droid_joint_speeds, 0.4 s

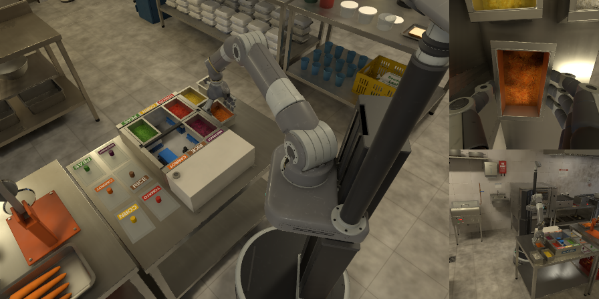R joints 54 68 3 64 -19 55 65, 473 -555 870, -1 -1 -100, -65 -76 1, 100, tips 0 -67 176, 30 56 178, 0 56 178, -30 56 178. Torso joints 891. Base. Camera 144 606 1929, 18 -64 -75, -98 -21 -5

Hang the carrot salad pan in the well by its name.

[0.00, -0.34, -0.04, 0.13, -0.04, 0.25, -0.14, 0.47, 0.000, 0.000, 0.000, 0.000, 0.000, 0.000, 0.000, 0.000, 0.000, 0.000, 0.000, 0.000, 0.000, 0.000, 0.000, 0.000]
